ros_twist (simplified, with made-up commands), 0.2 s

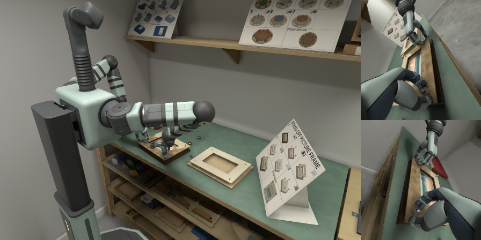R 353 -129 911, 0 1 -100, 59 80 1, 26, tips 12 19 104, 20 58 105, 6 57 105, -8 34 56. L 367 85 911, 1 1 -100, -48 88 0, 24, tips 13 -21 104, 20 -58 105, 5 -58 105, -8 -34 55. Base. Camera -343 -886 1617, 66 61 -43, 68 -74 -1

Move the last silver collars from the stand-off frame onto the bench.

right_twist: {linear: {x: -0.003, y: 0.000, z: 0.006}, angular: {x: 0.00, y: 0.00, z: 0.00}}
right_gripper: {position: 0.018}
right_thumb: {thumb_x: -0.003, thumb_y: 0.008, thumb_z: 0.001}
right_index: {index_x: 0.001, index_y: -0.019, index_z: 0.001}
right_middle: {middle_x: 0.000, middle_y: -0.017, middle_z: 0.000}
right_ring: {ring_x: 0.000, ring_y: 0.000, ring_z: 0.000}
left_twist: {linear: {x: 0.000, y: 0.000, z: 0.000}, angular: {x: 0.00, y: 0.00, z: 0.00}}
left_gripper: {position: 0.017}
left_thumb: {thumb_x: 0.000, thumb_y: -0.006, thumb_z: 0.003}
left_index: {index_x: 0.001, index_y: 0.020, index_z: 0.001}
left_middle: {middle_x: 0.000, middle_y: 0.015, middle_z: 0.001}
left_ring: {ring_x: 0.000, ring_y: 0.000, ring_z: 0.000}
cmd_vel: {linear: {x: 0.000, y: 0.000}, angular: {z: 0.00}}
